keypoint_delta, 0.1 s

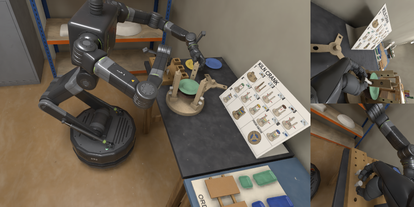R 119 796 1034, 0 100 0, 20 0 98, 21, tips 15 29 124, 24 64 125, 6 65 125, -10 40 66, -21 39 59. L 324 720 998, -37 0 -93, -80 -50 32, 8, tips 15 -34 124, 24 -56 126, 6 -57 125, -10 -43 56, -22 -41 51. Base. Camera 1669, 8 73 68, 99 -11 0

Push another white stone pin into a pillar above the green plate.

R500500500t500500500i500500500m501500500r500500500l500500500 L500500500506504498494496503t501492498i499506498m501502499r500501501l500500500 B500500500
